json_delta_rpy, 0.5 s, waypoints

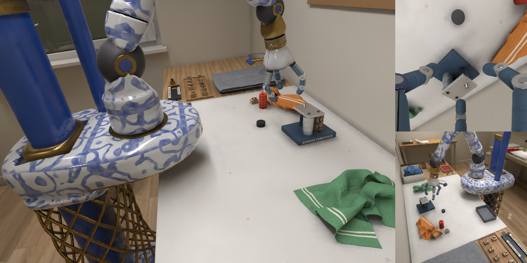R 514 108 148, 21 2 -98, 91 37 20, 75, tips 0 -46 147, 39 23 147, -40 22 147. Base. Camera 184 -614 463, 4 87 -49, 98 -12 -13

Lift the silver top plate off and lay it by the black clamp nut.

{"arm": {"position": {"x": 50.1, "y": -55.8, "z": 2.7}, "rotation": {"roll": 15.9, "pitch": -4.6, "yaw": -41.1}, "thumb": {"thumb_x": 0.0, "thumb_y": -0.3, "thumb_z": 0.0}, "index": {"index_x": 0.3, "index_y": 0.2, "index_z": 0.0}, "middle": {"middle_x": -0.4, "middle_y": 0.1, "middle_z": 0.0}}, "base": {"forward": 0.0, "left": 0.1, "turn_left": 0.0}}
